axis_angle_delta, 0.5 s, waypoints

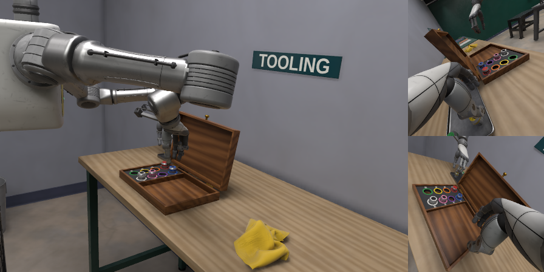R 457 -127 174, 0 0 -100, 78 62 0, 46, tips 13 19 134, 25 82 136, 6 82 135, -10 44 71. L 602 310 86, -16 -19 -97, -9 98 -18, 50, tips 13 -17 134, 26 -84 135, 6 -83 135, -11 -43 71. Base. Camera 22 -1076 534, 49 84 -26, 87 -49 7

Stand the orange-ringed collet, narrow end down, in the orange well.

right position: 0.0 -0.1 0.0; rotation: 0.94 0.30 0.14 0.1; gripper: 4.6; thumb: 0.0 0.0 0.0; index: 0.0 0.0 0.0; middle: 0.1 0.0 0.0; ring: 0.0 0.0 0.0
left position: 8.1 -6.9 -0.1; rotation: 0.95 -0.09 0.30 0.6; gripper: 5.0; thumb: 0.1 -0.1 0.0; ring: 0.0 0.0 -0.1
base: 0.0 0.0 0.0
